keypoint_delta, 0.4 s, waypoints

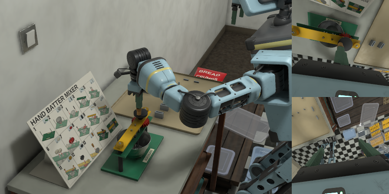R 478 721 1909, 0 100 0, 52 0 86, 110. L -22 852 1290, 0 100 0, 38 0 92, 0. Base. Camera 1067, 0 53 85, 100 -1 0

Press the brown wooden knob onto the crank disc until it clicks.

R500501500500500501500500501 L500514500502500504498500496
